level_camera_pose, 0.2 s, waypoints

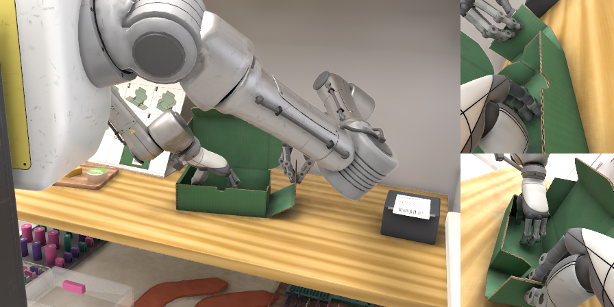R 172 445 1172, -7 100 4, -88 -8 47, 0, tips 17 39 133, 24 50 133, 4 57 134, -11 63 132. L -27 521 1208, -2 97 26, -97 4 -23, 65, tips 12 -10 134, 25 -91 135, 7 -92 135, -11 -93 132. Base. Camera 540, 1 31 95, 100 -3 0
R543611543493600504412492547000t500500500i500500500m500500500r500500500 L493630552498597526403504477065t500500500i500500500m500500500r500500500 B500500500

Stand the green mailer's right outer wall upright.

R538607544492600504413491548000t503539479i496481489m501488493r500491496 L493634552496597525403502477070t500499501i505489500
